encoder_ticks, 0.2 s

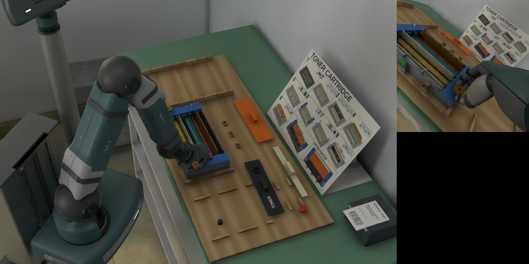R joints -68 24 139 -22 18, 199 410 79, -16 11 -98, 59 80 0, 17, tips 11 32 123, 25 65 125, 6 62 123. Torso joints 674. Base. Camera 675 -641 1386, -29 65 -71, 92 40 0
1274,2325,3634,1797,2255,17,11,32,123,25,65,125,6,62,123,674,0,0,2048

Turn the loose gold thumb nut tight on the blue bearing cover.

1274,2327,3632,1796,2260,23,12,28,123,25,69,125,6,66,123,674,0,0,2048
